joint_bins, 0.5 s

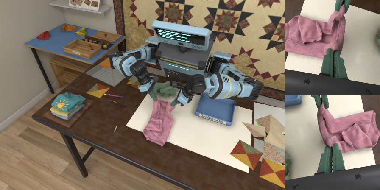R joints 129 26 -74 88 -70 82 -29, 529 -18 158, -1 50 -86, 100 8 3, 4. L joints 138 39 -87 97 -62 75 -26, 519 89 155, 3 -50 -87, -100 -8 1, 3. Torso joints 349. Base. Camera 1247 284 900, -65 -35 -68, -46 89 -1

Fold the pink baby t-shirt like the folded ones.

126 96 127 50 137 152 85 0 115 102 130 61 140 152 90 0 128 128 128 128
